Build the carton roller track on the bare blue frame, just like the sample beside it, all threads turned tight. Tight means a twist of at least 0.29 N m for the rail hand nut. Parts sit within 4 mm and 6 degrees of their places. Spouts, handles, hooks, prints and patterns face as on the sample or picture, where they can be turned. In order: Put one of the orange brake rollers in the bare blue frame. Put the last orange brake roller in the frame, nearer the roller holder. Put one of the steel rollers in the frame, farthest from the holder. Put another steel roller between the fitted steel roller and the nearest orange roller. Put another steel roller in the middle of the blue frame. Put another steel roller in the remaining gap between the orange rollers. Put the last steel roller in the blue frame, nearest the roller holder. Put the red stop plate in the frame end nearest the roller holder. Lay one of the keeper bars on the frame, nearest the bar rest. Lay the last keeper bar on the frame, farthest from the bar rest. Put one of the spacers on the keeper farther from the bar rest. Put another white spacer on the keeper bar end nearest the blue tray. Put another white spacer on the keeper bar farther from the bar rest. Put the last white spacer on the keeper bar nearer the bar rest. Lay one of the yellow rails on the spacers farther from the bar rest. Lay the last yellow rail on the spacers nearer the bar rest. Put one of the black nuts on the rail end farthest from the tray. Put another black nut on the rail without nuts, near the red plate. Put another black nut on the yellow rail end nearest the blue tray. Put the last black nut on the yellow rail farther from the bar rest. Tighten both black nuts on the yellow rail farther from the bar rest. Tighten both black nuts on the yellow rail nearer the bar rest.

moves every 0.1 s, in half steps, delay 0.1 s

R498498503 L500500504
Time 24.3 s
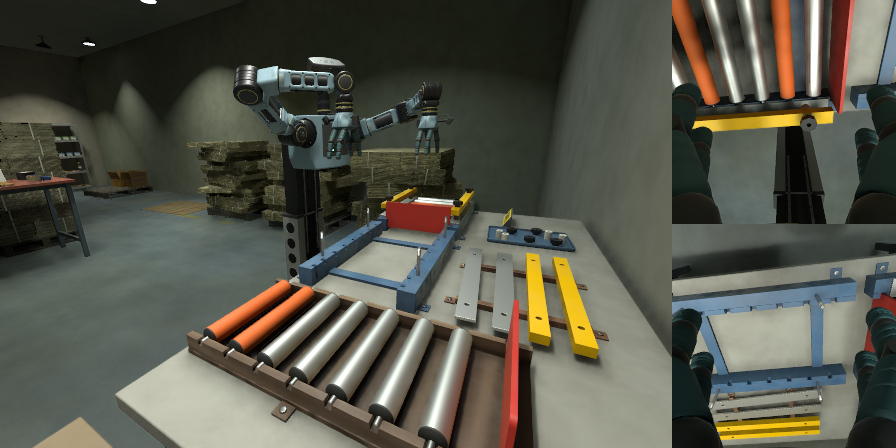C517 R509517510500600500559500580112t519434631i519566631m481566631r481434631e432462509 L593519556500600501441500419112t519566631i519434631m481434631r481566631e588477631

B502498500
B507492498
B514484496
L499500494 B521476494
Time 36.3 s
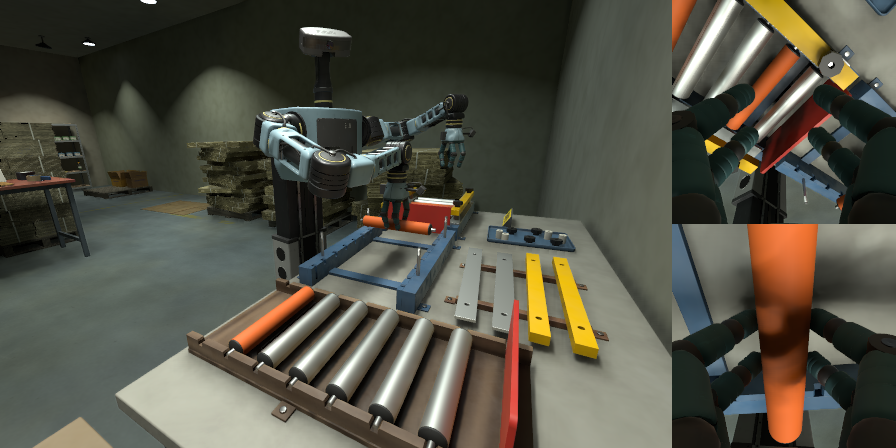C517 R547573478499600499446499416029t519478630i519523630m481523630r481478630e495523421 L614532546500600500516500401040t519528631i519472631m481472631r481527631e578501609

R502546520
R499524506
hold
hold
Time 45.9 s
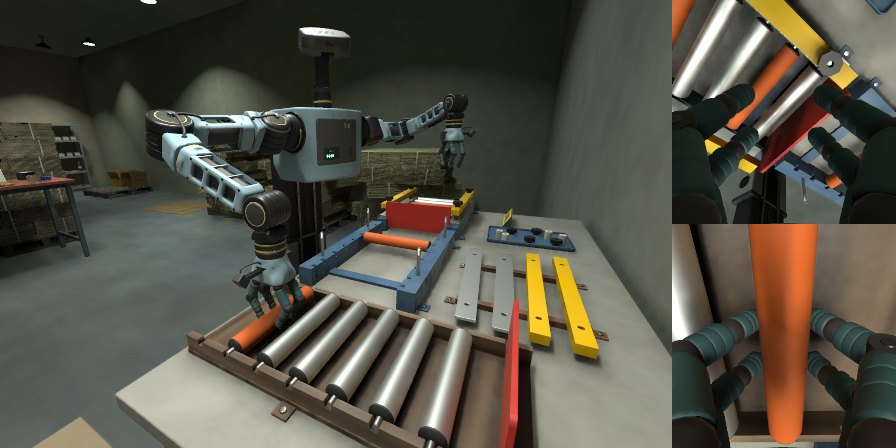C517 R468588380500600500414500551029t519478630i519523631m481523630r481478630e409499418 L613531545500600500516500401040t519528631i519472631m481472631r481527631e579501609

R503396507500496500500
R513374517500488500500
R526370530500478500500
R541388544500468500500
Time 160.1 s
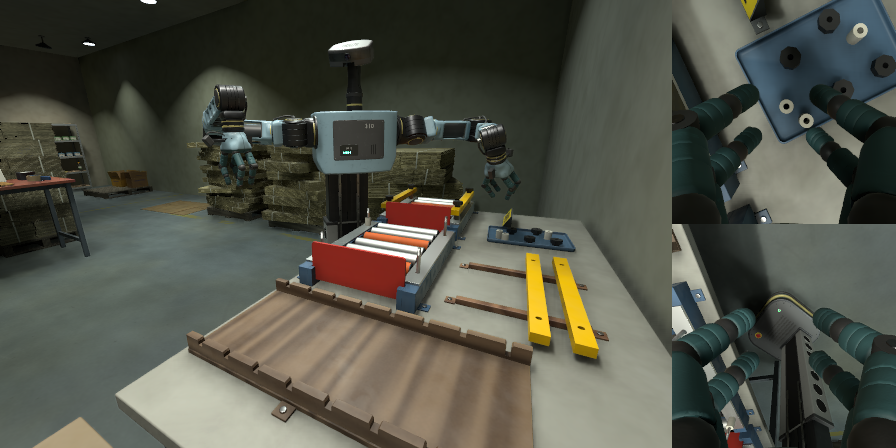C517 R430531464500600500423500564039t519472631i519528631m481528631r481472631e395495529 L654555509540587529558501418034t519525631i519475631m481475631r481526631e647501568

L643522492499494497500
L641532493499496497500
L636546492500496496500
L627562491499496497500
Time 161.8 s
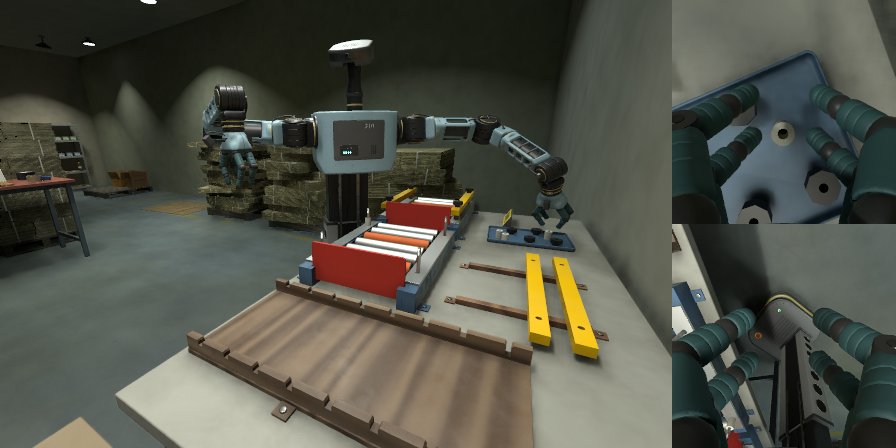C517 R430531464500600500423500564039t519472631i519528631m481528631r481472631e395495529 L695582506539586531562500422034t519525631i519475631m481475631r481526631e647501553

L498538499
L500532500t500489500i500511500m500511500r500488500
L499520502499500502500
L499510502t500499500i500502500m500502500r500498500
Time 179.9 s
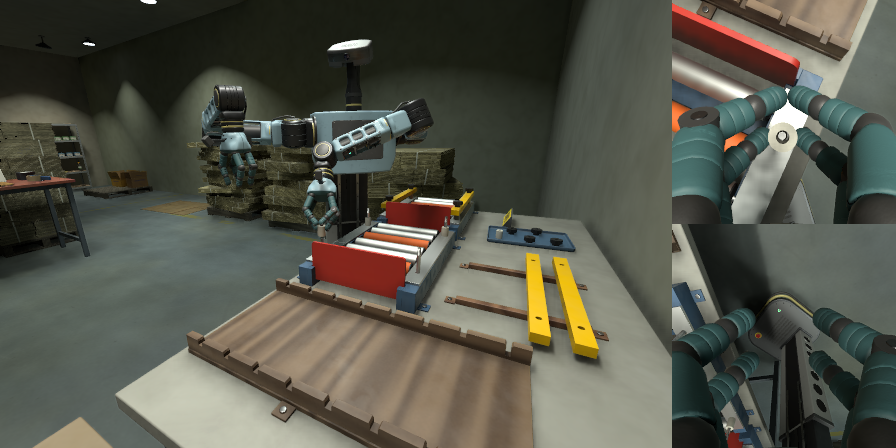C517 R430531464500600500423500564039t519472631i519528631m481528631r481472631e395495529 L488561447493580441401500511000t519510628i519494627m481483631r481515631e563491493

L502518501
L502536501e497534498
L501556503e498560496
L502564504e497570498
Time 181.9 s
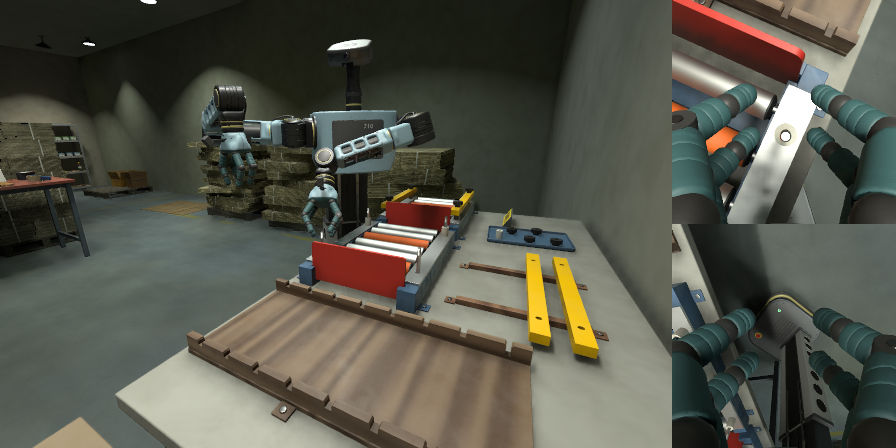C517 R430531464500600500423500564039t519472631i519528631m481528631r481472631e395495529 L491562447493580441401500511037t519526631i519474631m481473631r481526631e568497491

L617446501503500499500t500497500i500505499m500505499r500495499
L634468503t500500501i500499500m500500501r500500501
L640484509503498499500
L641494511503498499500
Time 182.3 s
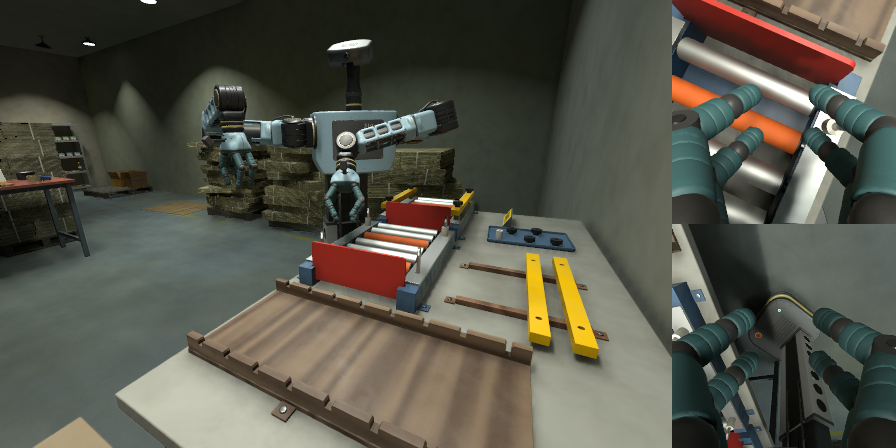C517 R430531464500600500423500564039t519472631i519528631m481528631r481472631e395495529 L511554447493581442401499512034t519525631i519476631m481475631r481524631e588491492

L640498516504498498500r500501500
L641500519
L641500523504500498500
L641500526
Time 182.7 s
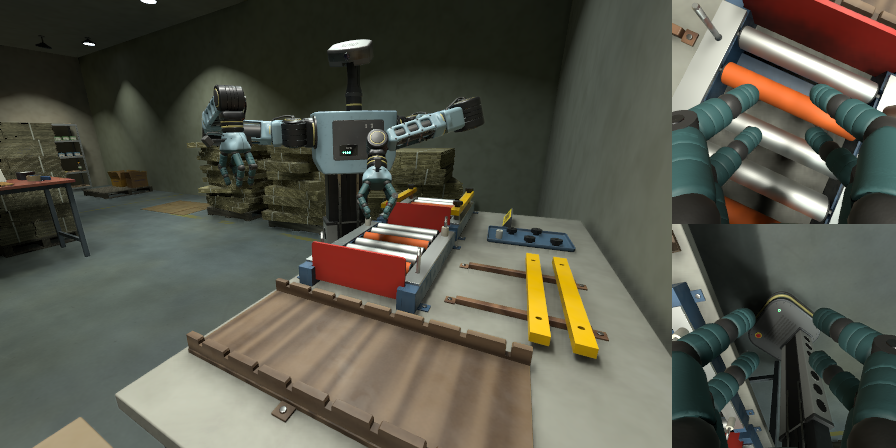C517 R430531464500600500423500564039t519472631i519528631m481528631r481472631e395495529 L534554450493582443401500511035t519526632i519475631m481475632r481525631e610489499

L641502530
L642502533506498499500e611496591
L640502536e603496603
L637500540
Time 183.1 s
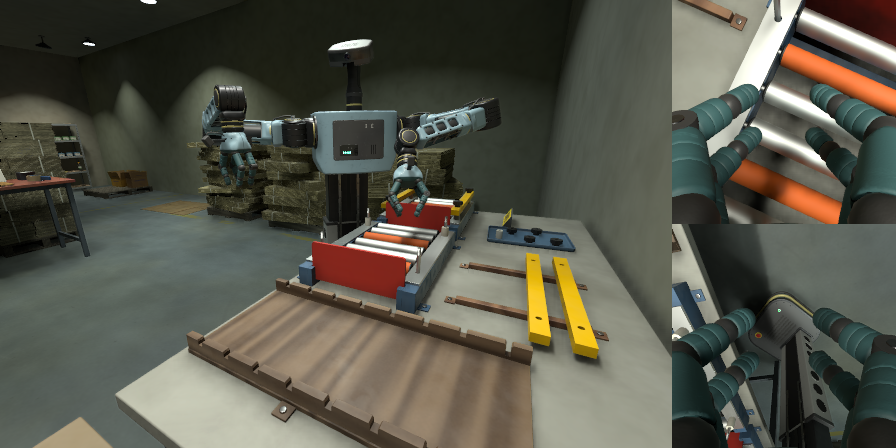C517 R430531464500600500423500564039t519472631i519528631m481528631r481472631e395495529 L557554454493583444401500511035t519526632i519475631m481475632r481525631e629488513

L634502545
L634502549504500498500
L635502552
L634502554506498499500
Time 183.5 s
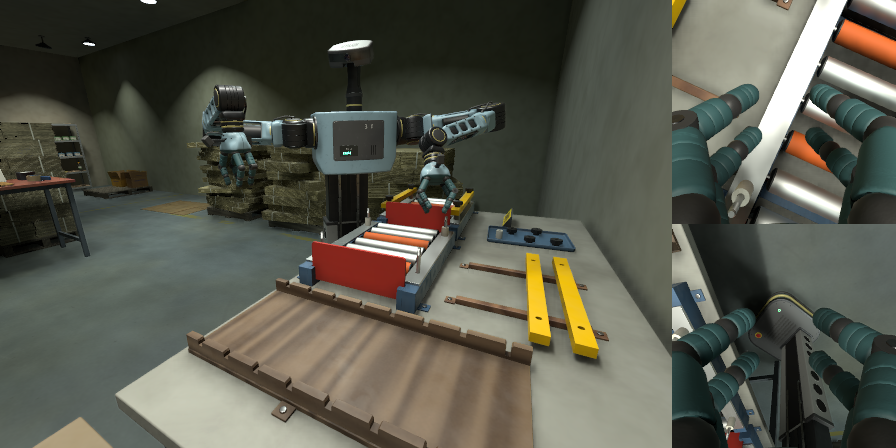C517 R430531464500600500423500564039t519472631i519528631m481528631r481472631e395496529 L579554462494584445401500511035t519526632i519475631m481475632r481525631e643492536

L630502559
L628502562
L628502567504500498500
L627502569
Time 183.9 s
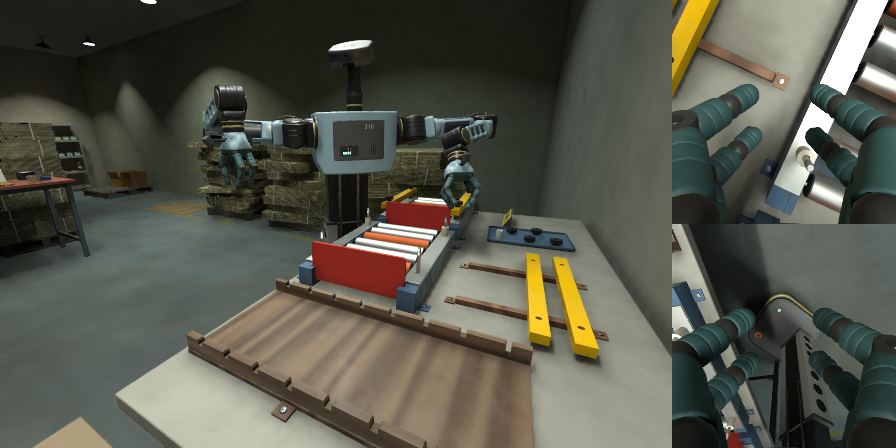C517 R430531464500600500423500564039t519472631i519528631m481528631r481472631e395496529 L597554470494584447401499511035t519526632i519475631m481475632r481525631e647498556

L625504572504500498500e469552645
L623508575e456552633
L619512578504498500500e450546620
L617518581e445538605
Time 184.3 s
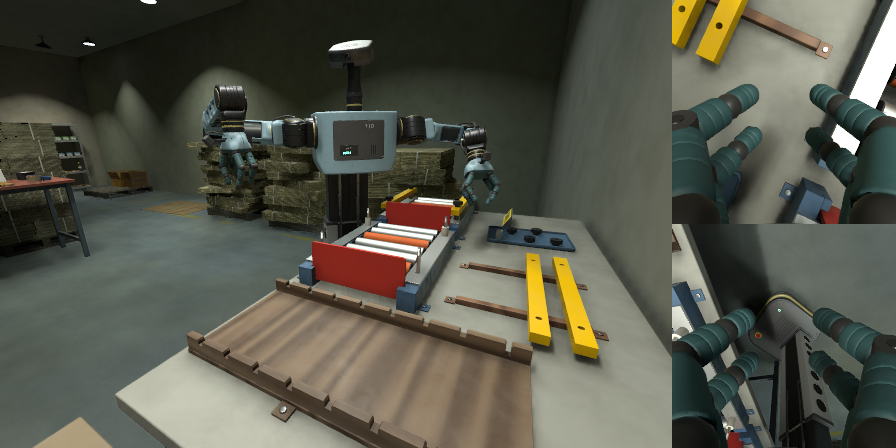C517 R430531464500600500423500564039t519472631i519528631m481528631r481472631e395495529 L620555483494585448401500511035t519526632i519475631m481475632r481525631e641508587

L614526582506498499500e446532589
L610536584
L603552584504500498500
L595568579e456512553
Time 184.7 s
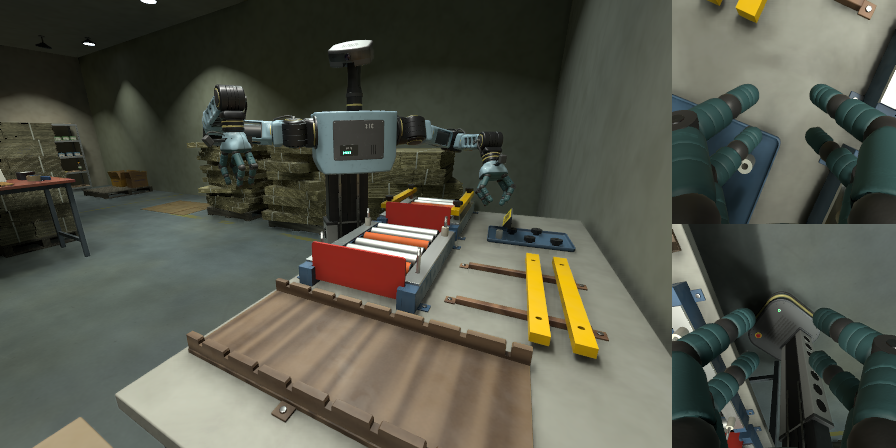C517 R430531464500600500423500564039t519472631i519528631m481528631r481472631e395495529 L636559495494586449401500511035t519526632i519475631m481475632r481525631e634512598

L579586570e467512534
L563598555503500499500e480514518
L538592537
L520574521
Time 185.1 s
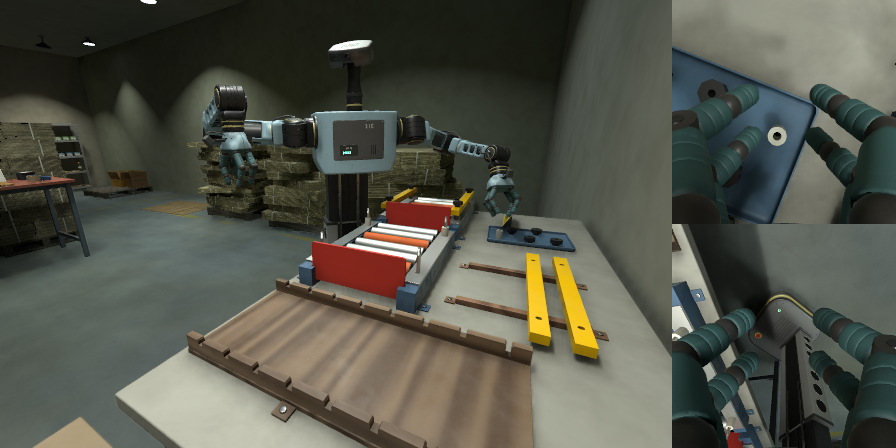C517 R430531464500600500423500564039t519472631i519528631m481528631r481472631e395495529 L650575506494586450401499512035t519526632i519475631m481475632r481525631e628515605

L508546510
L502522504501498498500
L501506503
hold
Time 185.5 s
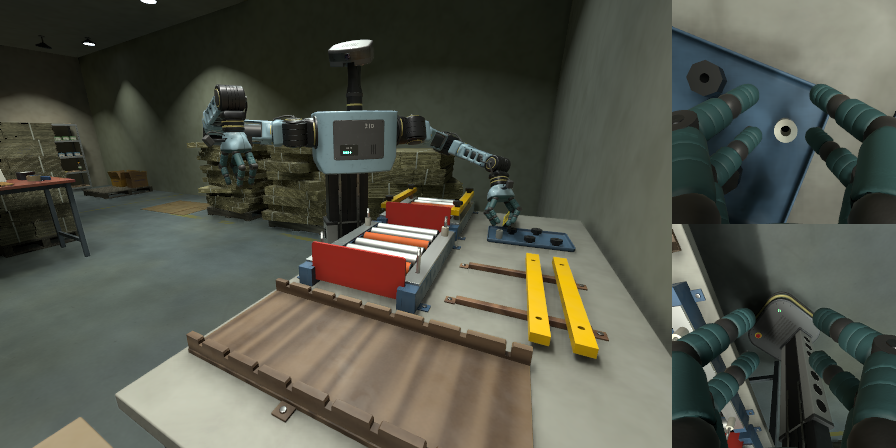C517 R430531464500600500423500564039t519472631i519528631m481528631r481472631e395495529 L651581507494587450401500511035t519526632i519475631m481475632r481525631e628515604

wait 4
L498500499
hold
hold
hold
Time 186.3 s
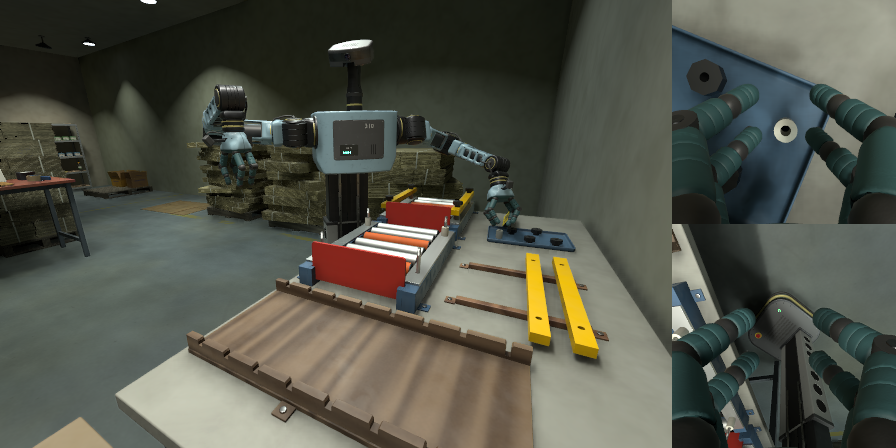C517 R430531464500600500423500564039t519472631i519528631m481528631r481472631e395495529 L651581507495587451401500511035t519526632i519475631m481475632r481525631e628515604

L497514501
L496530500
L496540500e505508491
L497538501t500493500i500505501m500507500r500494500
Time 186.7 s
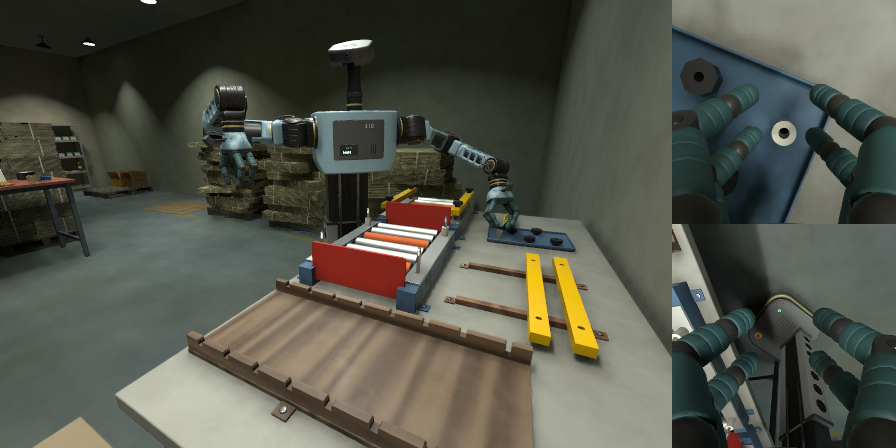C517 R430531464500600500423500564039t519472631i519528631m481528631r481472631e395495529 L650585507495587451401500511035t519526632i519475631m481475632r481525631e629515603

L499526502t500488500i500511501m500512500r500489500
L499516502t500497499i500502500m500504499r500497499
Lt500494498i500509498m500510497r500491498
L499504502t500498499i500503499m500503499r500498499
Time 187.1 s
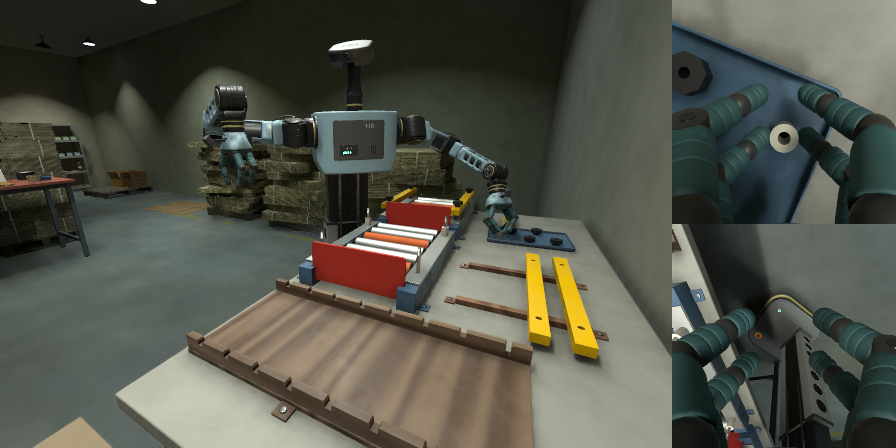C517 R430531464500600500423500564039t519472631i519528631m481528631r481472631e395495529 L650588507495587451401500511021t519518631i519481631m481482631r481519631e629516603

Lt500494499i500508498m500507498r500493498
Lt500493498i500510497m500511497r500489497
Lt500492498i500511496m500514495r500487496
Lt500495498
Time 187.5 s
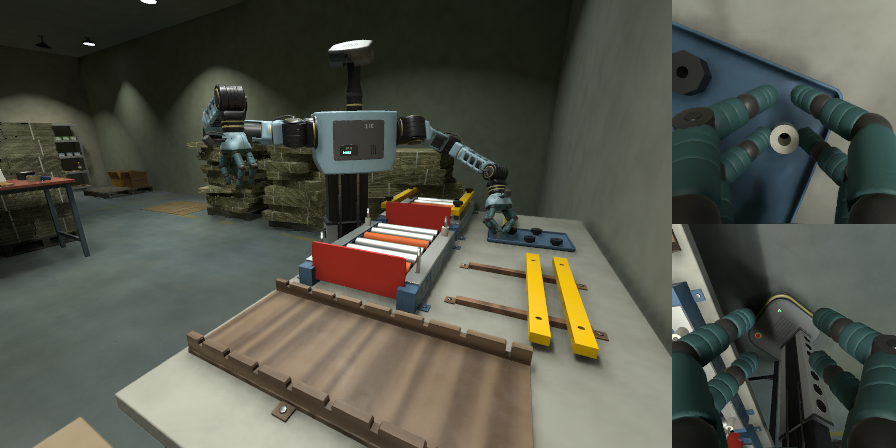C517 R430531464500600500423500564039t519472631i519528631m481528631r481472631e395495529 L650589507495587451401500511005t519511629i519490629m481484631r481517630e629516603

hold
Li500502499
L502498501
L500484500
L498462499
L491430492e494492510
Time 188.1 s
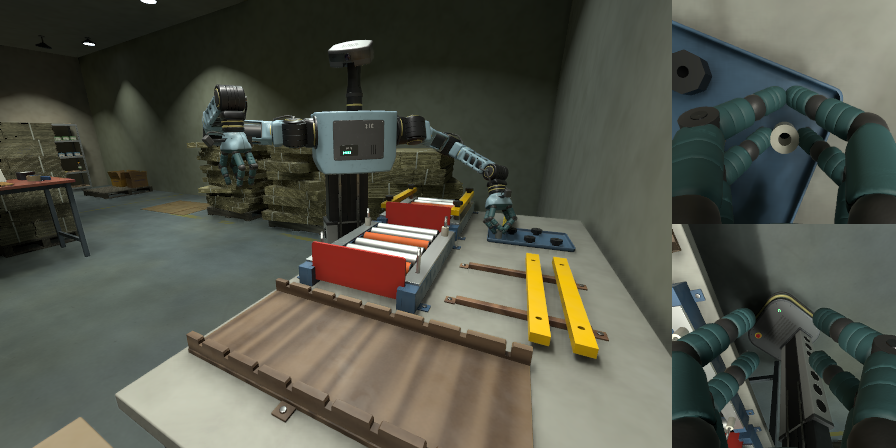C517 R430531464500600500423500564039t519472631i519528631m481528631r481472631e395495529 L650587507495587451401500511000t519508628i519494627m481485631r481517631e629515603

L482404484e495492509
L467390470e504492498
L450388455e517488484
L433400440499502502500e530488467
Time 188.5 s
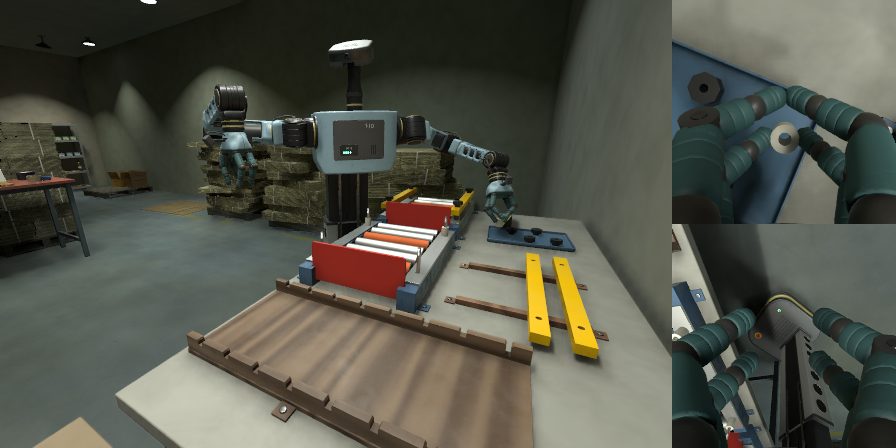C517 R430531464500600500423500564039t519472631i519528631m481528631r481472631e395495529 L647572504495587451401500510000t519508628i519494627m481485631r481517631e629514603

L421416426e543486449
L410434417e553480429
L405450411e558476409
L401464409
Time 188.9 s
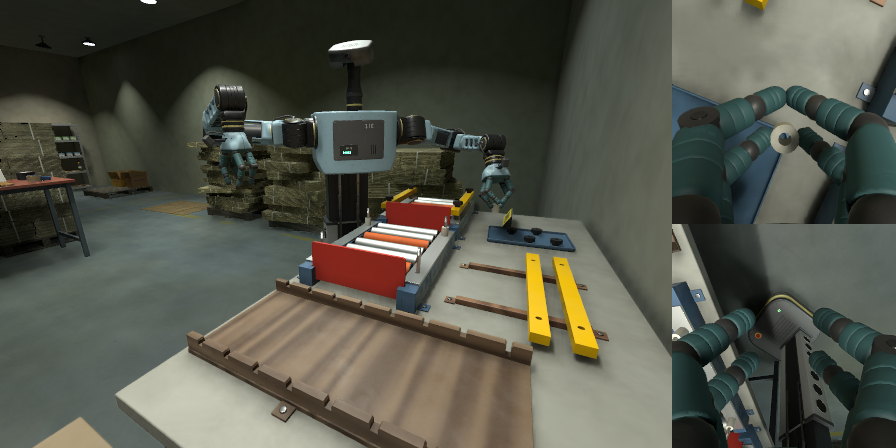C517 R430531464500600500423500564039t519472631i519528631m481528631r481472631e395495529 L634558491494587451401500511000t519508628i519494627m481485631r481517631e638511593

L398476407
L395484407
L395492407
L395496407
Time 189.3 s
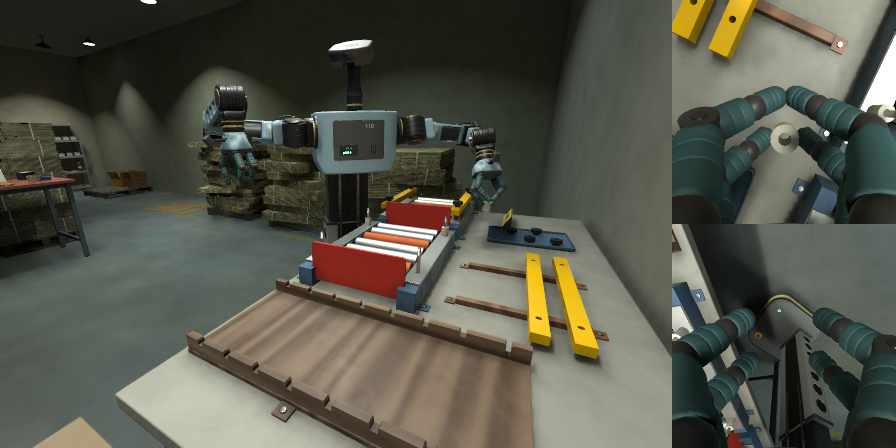C517 R430531464500600500423500564039t519472631i519528631m481528631r481472631e395495529 L617554475495587451401500511000t519508628i519494627m481485631r481517631e646502571

L395498407
L395498407e487446342
L396498406e470448343
L396498406e453454347
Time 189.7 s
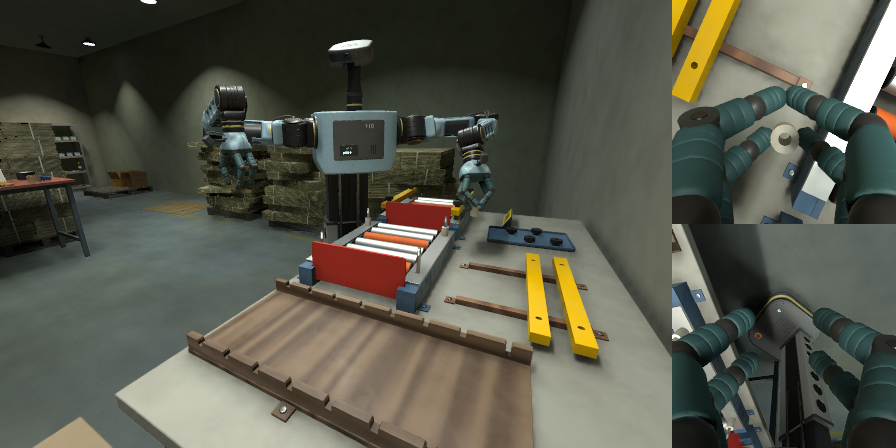C517 R430531464500600500423500564039t519472631i519528631m481528631r481472631e395495529 L602554461495587451401500511000t519508628i519494627m481485631r481517631e647495552

L396498406e441464356
L396500406e432474367
L396498406
L396500406499500502500
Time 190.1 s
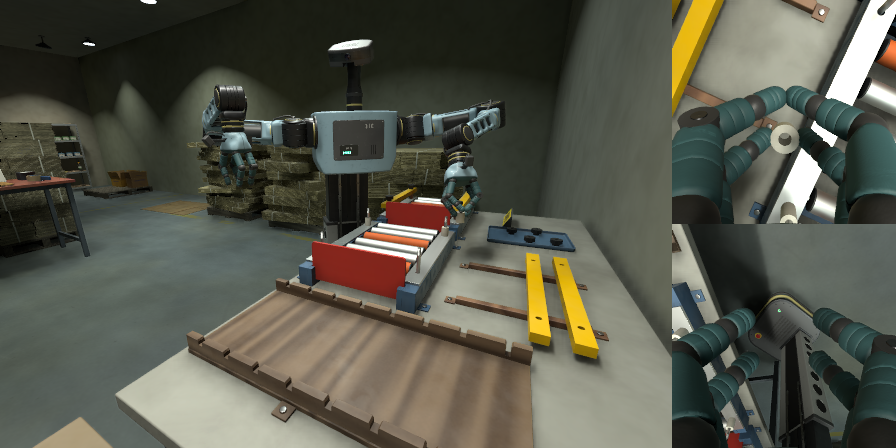C517 R430531464500600500423500564039t519472631i519528631m481528631r481472631e395495529 L583554443495587451401500511000t519508628i519494627m481485631r481517631e635488522

L396498406
L398500407
L399502408
L401504409
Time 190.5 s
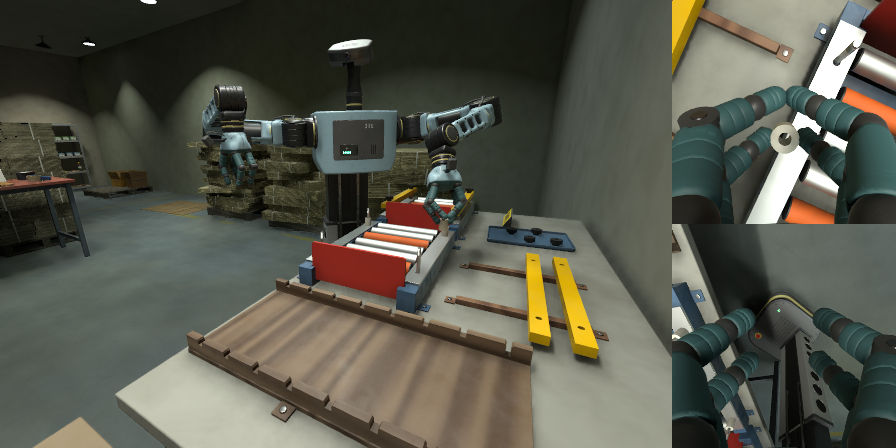C517 R430531464500600500423500564039t519472631i519528631m481528631r481472631e395495529 L568554429495587452401500511000t519508628i519494627m481485631r481517631e624488508

L406506412
L424512430
L446516450
L472512473
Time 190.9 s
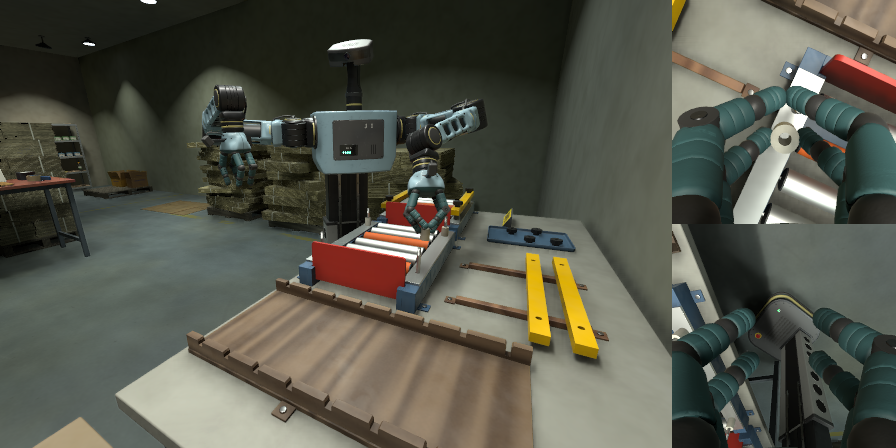C517 R430531464500600500423500564039t519472631i519528631m481528631r481472631e395495529 L551556414494587452401500511000t519508628i519494627m481485631r481517631e606491496

hold
hold
hold
hold
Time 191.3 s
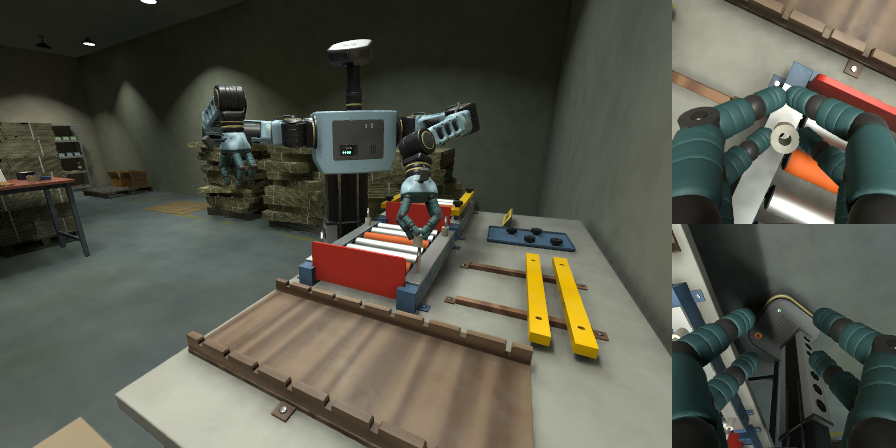C517 R430531464500600500423500564039t519472631i519528631m481528631r481472631e395495529 L548557410494587451401500511000t519508628i519494627m481485631r481517631e601493494

hold
hold
hold
L505498503
hold
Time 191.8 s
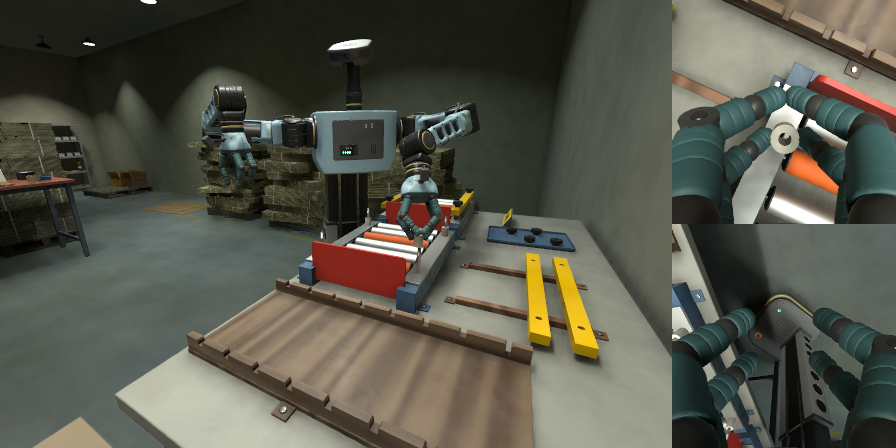C517 R430531464500600500423500564039t519472631i519528631m481528631r481472631e395495529 L548557410494587451401500511000t519508628i519494627m481485631r481517631e601493494

L505498503
hold
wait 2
L502500504
L505504503
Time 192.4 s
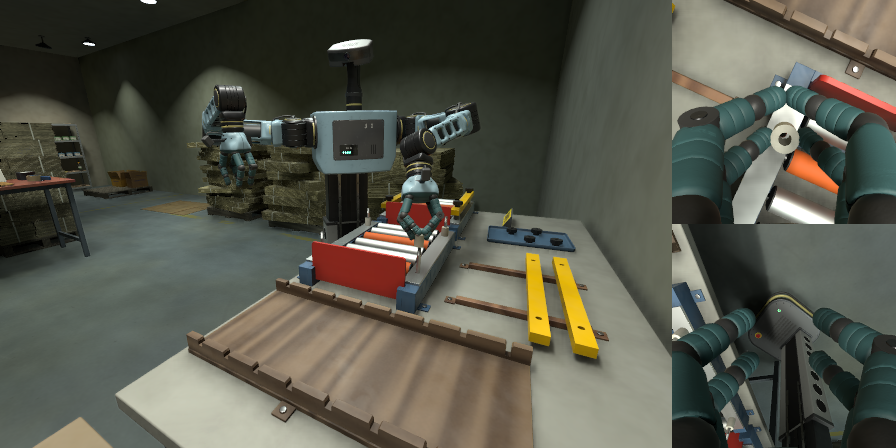C517 R430531464500600500423500564039t519472631i519528631m481528631r481472631e395495529 L548557410494587451401500511000t519508628i519494627m481485631r481517631e601493494

L507506504
L505510503
L502512504
L501514503
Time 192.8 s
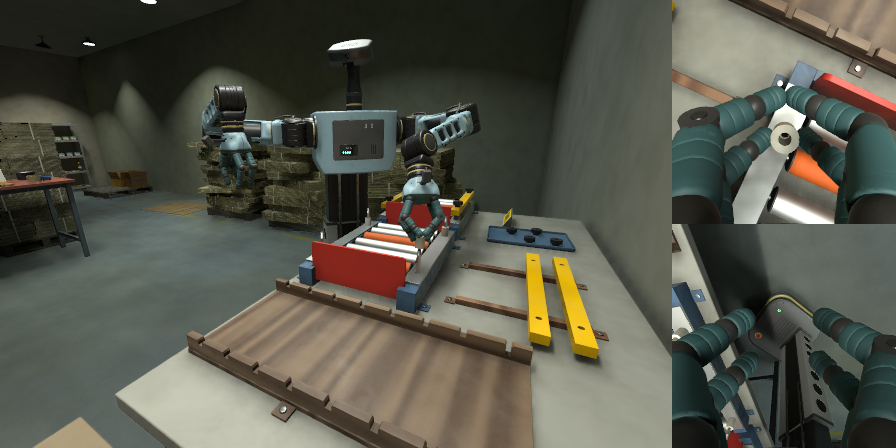C517 R430531464500600500423500564039t519472631i519528631m481528631r481472631e395495529 L549559410494587451401500511000t519508628i519494627m481485631r481517631e601494494

L501514503
L502512504
L502508504
hold
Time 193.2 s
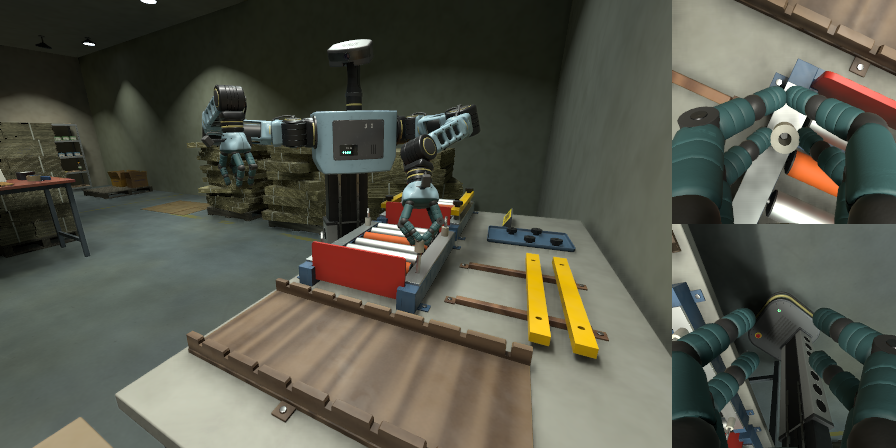C517 R430531464500600500423500564039t519472631i519528631m481528631r481472631e395495529 L548561410494587451401500511000t519508628i519494627m481485631r481517631e601495494

hold
hold
L502518504
L503536502
L502556504e487526494
